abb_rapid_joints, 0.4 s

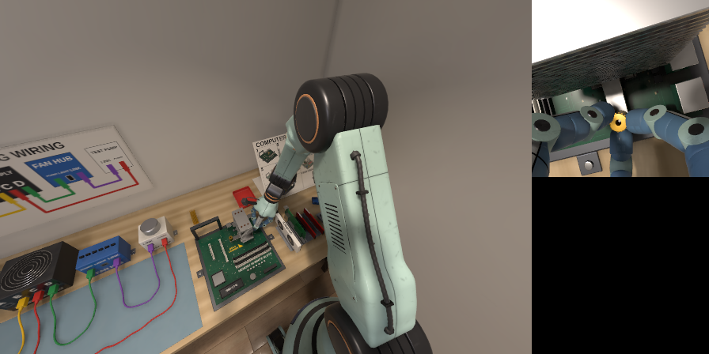R joints 11 28 121 45 39 -2, 392 28 51, 0 43 -90, 68 -66 -32, 8, tips 0 -14 147, 7 9 144, -10 6 144. Torso joints 292. Base. Camera 43 171 696, 63 -33 -70, -47 -88 0
MoveAbsJ [10.9,27.6,121.1,44.6,38.9,-2.4], vmax, fine, tool0;
g_MoveTo 8.4;
Set_thumb [0.0,-13.9,146.9];
Set_index [7.1,8.6,144.1];
Set_middle [-9.6,6.4,144.2];
Set_torso [291.8];
Set_base [0.0,0.0,0.0];

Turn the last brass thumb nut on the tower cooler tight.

MoveAbsJ [11.0,27.9,120.9,44.4,39.4,50.2], vmax, fine, tool0;
g_MoveTo 0.0;
Set_thumb [1.0,-2.8,140.8];
Set_index [0.6,0.8,139.9];
Set_middle [-1.9,-0.5,139.8];
Set_base [0.1,0.1,0.0];
